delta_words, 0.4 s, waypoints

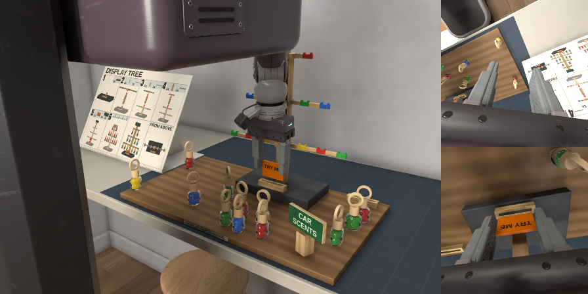R 113 331 835, 4 100 7, -79 -1 61, 55. L -272 91 942, 0 100 0, -30 0 95, 46. Base. Camera 432, 0 32 95, 100 1 0

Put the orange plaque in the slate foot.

R down 1 away 2 tipaway 0 close 10 L right 0 tipaway 0 B501501500
